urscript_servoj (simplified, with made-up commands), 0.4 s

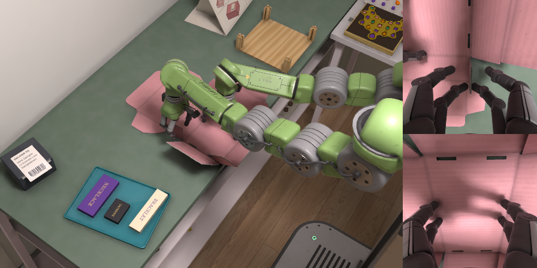R joints -20 17 50 25 144 111 -16, 571 -13 16, 0 1 -100, -100 0 0, 115, tips 19 -66 146, 18 65 147, -18 65 147, -18 -65 147. L joints -8 52 5 36 142 114 60, 677 114 57, 0 0 -100, 2 100 0, 55, tips 18 35 147, 18 -35 147, -18 -10 146, -18 10 146. Torso joints 705. Base. Camera 58 916 1365, 33 -51 -80, -82 -57 3
right: servoj([-0.3561, 0.2905, 0.8733, 0.4324, 2.5147, 1.9456, -0.2737])
right: rq_move(23)
right: set_thumb([0.019, -0.066, 0.146])
right: set_index([0.018, 0.065, 0.147])
right: set_middle([-0.018, 0.065, 0.147])
right: set_ring([-0.018, -0.065, 0.147])
left: servoj([-0.1411, 0.9106, 0.0873, 0.6313, 2.4839, 1.9874, 1.0404])
left: rq_move(144)
left: set_thumb([0.018, 0.035, 0.147])
left: set_index([0.018, -0.035, 0.147])
left: set_middle([-0.018, -0.010, 0.146])
left: set_ring([-0.018, 0.010, 0.146])
set_torso([0.705])
set_base([0.000, 0.000, 0.0000])

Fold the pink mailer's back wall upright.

right: servoj([-0.3559, 0.2719, 0.8655, 0.4427, 2.5216, 1.9238, -0.2634])
right: rq_move(29)
right: set_thumb([0.018, -0.065, 0.146])
right: set_index([0.018, 0.063, 0.147])
right: set_ring([-0.018, -0.062, 0.147])
left: servoj([-0.1411, 0.9165, 0.0834, 0.6261, 2.4859, 1.9837, 1.0422])
left: set_index([0.018, -0.035, 0.146])
left: set_middle([-0.018, 0.006, 0.139])
left: set_ring([-0.018, -0.008, 0.137])
set_base([0.000, 0.000, -0.0001])
